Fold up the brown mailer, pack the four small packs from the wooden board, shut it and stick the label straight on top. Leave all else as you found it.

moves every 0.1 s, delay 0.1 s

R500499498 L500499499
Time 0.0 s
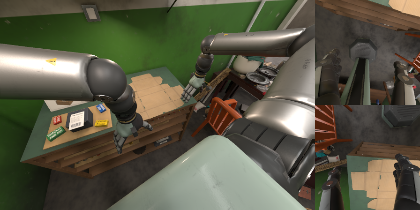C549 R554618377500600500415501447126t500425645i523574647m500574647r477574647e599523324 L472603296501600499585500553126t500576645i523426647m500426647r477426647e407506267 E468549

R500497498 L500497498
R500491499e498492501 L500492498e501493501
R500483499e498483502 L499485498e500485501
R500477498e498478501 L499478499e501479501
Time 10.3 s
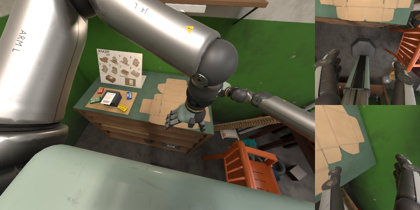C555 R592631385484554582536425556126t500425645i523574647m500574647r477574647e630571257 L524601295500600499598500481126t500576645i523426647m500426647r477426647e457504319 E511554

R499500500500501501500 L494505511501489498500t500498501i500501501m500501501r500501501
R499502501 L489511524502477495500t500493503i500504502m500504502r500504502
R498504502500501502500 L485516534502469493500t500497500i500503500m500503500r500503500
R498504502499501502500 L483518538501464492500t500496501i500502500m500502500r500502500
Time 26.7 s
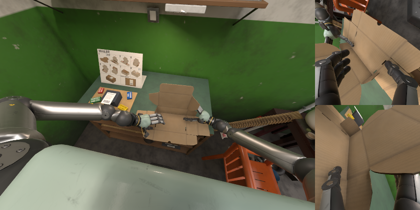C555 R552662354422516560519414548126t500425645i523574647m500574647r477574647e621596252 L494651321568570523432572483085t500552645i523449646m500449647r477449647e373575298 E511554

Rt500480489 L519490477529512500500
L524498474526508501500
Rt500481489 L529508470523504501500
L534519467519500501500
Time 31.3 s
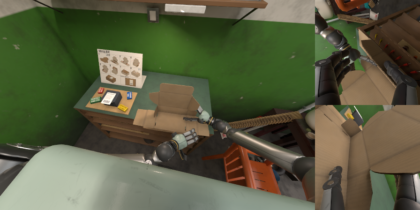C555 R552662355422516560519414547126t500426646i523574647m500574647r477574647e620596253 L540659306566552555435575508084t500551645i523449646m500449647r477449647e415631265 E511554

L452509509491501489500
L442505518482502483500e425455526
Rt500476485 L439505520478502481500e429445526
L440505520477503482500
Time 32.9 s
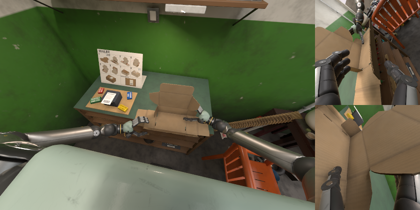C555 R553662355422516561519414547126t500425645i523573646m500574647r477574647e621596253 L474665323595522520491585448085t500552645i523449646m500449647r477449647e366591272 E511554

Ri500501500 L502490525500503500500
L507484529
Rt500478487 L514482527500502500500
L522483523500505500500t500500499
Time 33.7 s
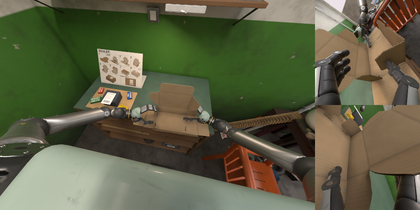C555 R553662354422516560519414547126t500425645i523575646m500574647r477574647e621596253 L489655340597522503482585451087t500554644i523449646m500449647r477449647e375593286 E511554

L533505487499518500500
L529509481500518500500t500498501
Rt500479487 L521509481500514500500
L510506488500507501500
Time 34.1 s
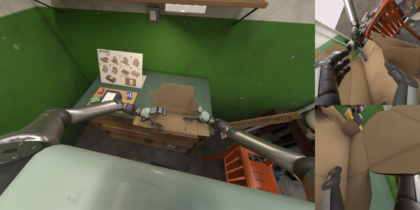C555 R552662354422516560519414547126t500425645i523575647m500574647r477574647e621596253 L503658333595522477470585457084t500551645i523449646m500449647r477449647e388597299 E511554

Ri500498501 L496500500500498501500
L479491515500487500500t500501500
Rt500479489 L464489520499479500500
L453495514498474499500
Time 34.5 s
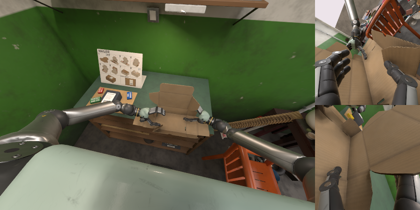C555 R552662354422516560519414547126t500425644i523575647m500574647r477574647e621596253 L498657336596523486473585454084t500551645i523449646m500449647r477449647e386596297 E511554

Rt500481490 L451504501493474498500t500503500i500498500m500498500r500498500
Ri500498500 L459513485485477497500e472493458
L469521474478480495500t500503500i500498500m500497500r500497500e481498464
L475525468474482493500t500504500i500497500m500497500r500497500e488503467
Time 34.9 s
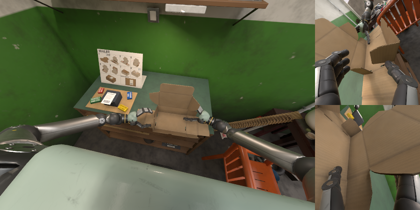C555 R553662354422516560519414547126t500426645i523574647m500574647r477574647e621596253 L479660335596521517495575434088t500553645i523448646m500448647r477448647e371593279 E511554

L477526466472484492500t500503500i500498500m500498500r500498500
L478526465471484492500t500504500i500496500m500497500r500497500
L478526466472484492500t500502500i500498500m500498500r500498500
L478526466471484492500t500504500i500496500m500496500r500496500
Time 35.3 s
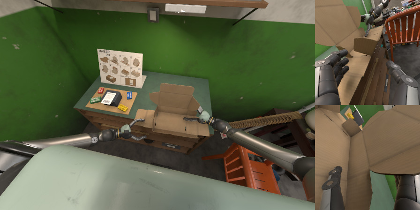C555 R553662354422516560519414547126t500426646i523573646m500574647r477574647e621596253 L469671320592521532521540411094t500557645i523445646m500445647r477445647e366594265 E511554

L479527470473486493500t500502500i500499500m500498500r500498500
Rt500479488 L479529479479488494500t500504500i500496500m500496500r500496500
Ri500500501 L481530492486492496500i500497500
L487527508494496498500
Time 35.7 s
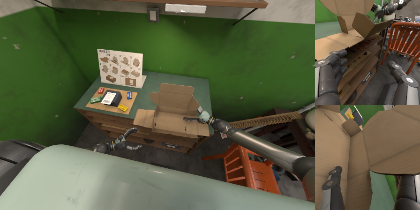C555 R553662355422516560519414547126t500426646i523573646m500574647r477574647e621596253 L459684310588525541542503409101t500560645i523441647m500441647r477441647e366596254 E511554

L493520520498499500500
L499508524
L502500520
Ri500498500 L502499509
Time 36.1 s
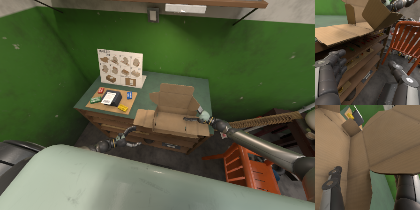C555 R553662354422516560519414547126t500426646i523575647m500574647r477574647e621596253 L456691318587526542543500410103t500561645i523440647m500440647r477440647e370602255 E511554

hold
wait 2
Rt500479487
hold
L501499500
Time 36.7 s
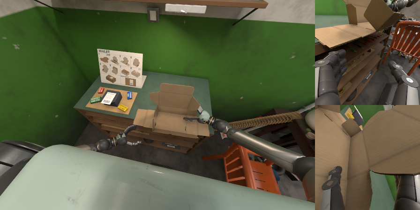C555 R553662354422516560519414547126t500426645i523574647m500574647r477574647e621596253 L456691319587526542543500410103t500561645i523440647m500440647r477440647e371602256 E511554

Rt500479489
Rt500480490
Rt500481490
Rt500481490
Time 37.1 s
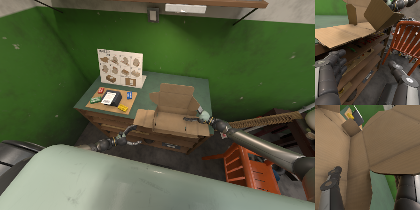C555 R553662355422516560519414547126t500426645i523574647m500574647r477574647e621596253 L456691319587526542543500410103t500561645i523440647m500440647r477440647e371602256 E511554

L500496500501500500500t500501500i500499500m500499500r500499500
L501488501502500501500
Ri500500501 L502479501504501502500t500503500i500498500m500498500r500497500
L502473501508503503500t500504500i500497500m500497500r500497500
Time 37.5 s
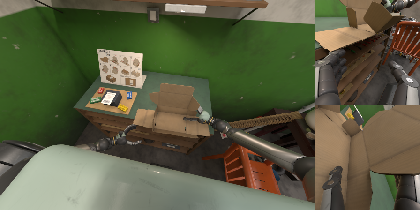C555 R553662354422516560519414547126t500427646i523574646m500574647r477574647e621596253 L457687320587526542543503410105t500562645i523439647m500439647r477439647e369601256 E511554

Rt500479488 L504471501511505505500i500497500e488479509
L508469504513506506500t500504500i500494500m500495500r500496500e489479512
Ri500498500 L512469508514508506500t500502500i500496500m500498500r500498500
Rt500479488 L517471510514510507500t500504500i500493500m500496500r500495500
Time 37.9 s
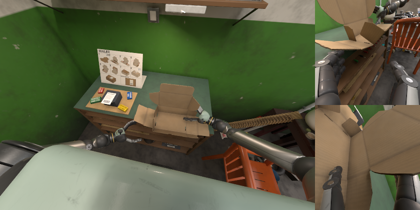C555 R553662354422516560519414547126t500426646i523575647m500574647r477574647e621596253 L459675321588526540535521409114t500567645i523435647m500435647r477435647e364592259 E511554

Rt500478487 L523472513514511507500t500502500i500496500m500499500r500498500
L529473514514512507500t500504500i500494499m500496500r500497500
L531477513513514506500t500502500i500497499m500498500
L532482510512516504500t500503500i500496499m500497500r500497500
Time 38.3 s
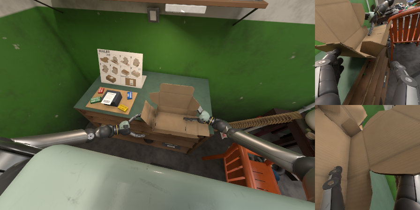C555 R553662354422516560519414547126t500426646i523574647m500574647r477574647e621596253 L470663327591528531517543411121t500570645i523429646m500431647r477431647e363587266 E511554

Rt500477486 L531488508510516502500m500498500
L528494505508515501500t500504500i500495500m500496500r500496500
L525497501506510500500t500501500i500499500m500499500r500499500
Rt500477486 L522498499503501501500i500501501
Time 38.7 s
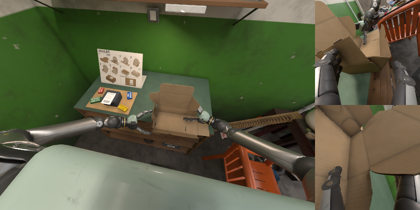C555 R553662354422516560519414548126t500426645i523574647m500574647r477574647e621596253 L483658329595527514496556417126t500574645i523424646m500427647r477427647e368592274 E511554

L517498498500495502500t500496500i500505501m500504500r500504500
L511498499500495503500t500498501i500503501m500501500r500501500
L507497501500497504500t500487504i500508503m500506502r500506502
Rt500478487i500500501 L504497502500498505500t500474506i500514505m500512504r500512504
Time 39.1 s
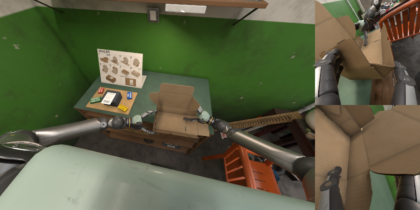C555 R553662354422516560519414547126t500425644i523574647m500574647r477574647e621596253 L489658329594530519498557418124t500572645i523427647m500430647r477430647e370595275 E511554

Rt500478488i500500501 L503497502500498505500t500466504i500517504m500516504r500516504
Rt500479488i500499500 L503498501500499505500m500513503r500513503
Rt500480489i500499500 L503498501500499505500t500480499i500513502m500509501r500509501
L502498501500499505500t500487498i500510501m500508500r500507500
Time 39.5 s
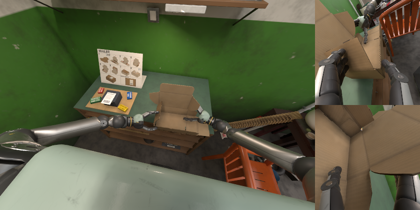C555 R553662354422516560519414547126t500425645i523574647m500574647r477574647e621596253 L490657330591536521496557418082t500543651i523440650m500444651r477445651e370594275 E511554

Rt500480489 L503498501501499506500t500489497i500510500m500508499r500506499
L504498502501499507500t500489496i500512499m500509498r500507498
L504498502501499508500t500488495i500513498m500510498r500508497
L504499502501499508500t500488494i500513497m500510497r500509497
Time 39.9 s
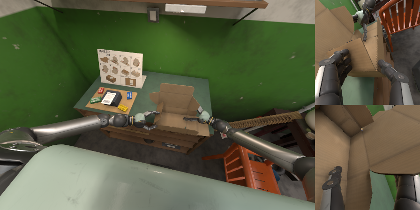C555 R553662354422516560519414547126t500426646i523574647m500574647r477574647e621596253 L491656331587544523493557418064t500534648i523449650m500453649r477454650e370593277 E511554

Ri500499500 L504499502501499508500i500513498m500512497r500511497
L504498502502499509500t500503499i500505499m500503499r500501499
L505498502502498510500t500507500i500504499m500502499r500501499e506500511
R501509495501500497500 L507499502503498513500t500514500i500498499m500496500r500494500
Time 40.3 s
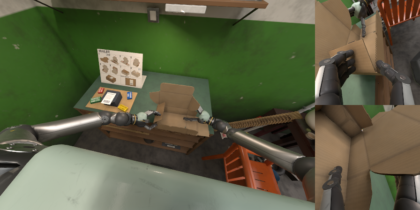C555 R553662354422516560519414547126t500426646i523574646m500574647r477574647e621596253 L492656332580554526487557419052t500532645i523460647m500462647r477463647e371593279 E511554

Rt500479487 L507501501503498518500t500507500i500503499m500501500r500501500
R501509494502500497500t500478487 L507502500503497522500t500508500i500499500m500498500r500498500
R501509494503500497500 L507503499504497525500i500501500
L506503499504497527500t500508500i500496501m500495500r500495500e542513541
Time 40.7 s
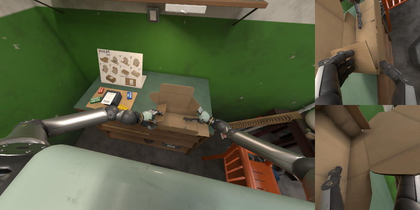C555 R553662354422515561519413545126t500426645i523574646m500574647r477574647e621596253 L495657332561573532475555421064t500542645i523460646m500460647r477461647e376595286 E511554

R501509495502500497500 L506503500503497527500t500503500i500499500m500498500r500498500e555505554
R501509495 L504502501503498522500t500503500i500497500m500497500r500497500e553498549
L503502502502499517500i500498500e547494540
L501503501501499513500e543492532
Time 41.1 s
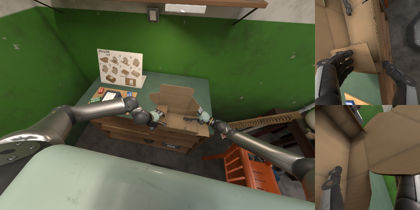C555 R552662353422514561519412543126t500426645i523573647m500574647r477574647e620597252 L496658331532587537460548422073t500548645i523457646m500457647r477457647e394598304 E511554

R501509495501501496500 L501503501501499513500t500499500e544486533
L504503500500499512500m500501500r500501500e547469539
L503503500500499513500t500494500i500504500m500503500r500503500e553446546
L501505500500499517500t500487500i500507500m500506500r500506500e567434544
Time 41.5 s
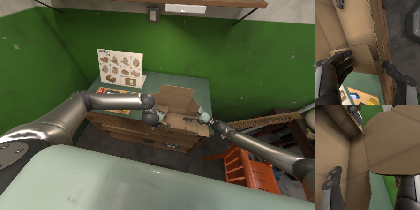C555 R552661353422514562518411542126t500426645i523573647m500574647r477574647e621597252 L498659331517591538453541422073t500548645i523455647m500457647r477457647e412590319 E511554

Ri500501500 L499506502500499520500t500482498i500510499m500509499r500509499e578436531
L497504504501498516500t500487499i500508500m500505500r500505500e560457515
R501509496500500497500 Lt500490499i500509500m500506500r500506500e528482504
Lt500496500
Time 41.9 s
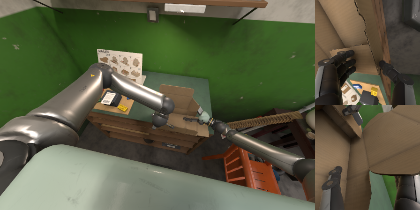C555 R551661353422513562519411542126t500426646i523575646m500574647r477574647e620597252 L496661332496592540446531422055t500537644i523461646m500464646r477464646e439566332 E511554

L497500500499500501500t500496500i500506500m500504500r500504500
Rt500478487 Li500505500
Ri500499501 Lt500498500
Lt500499500
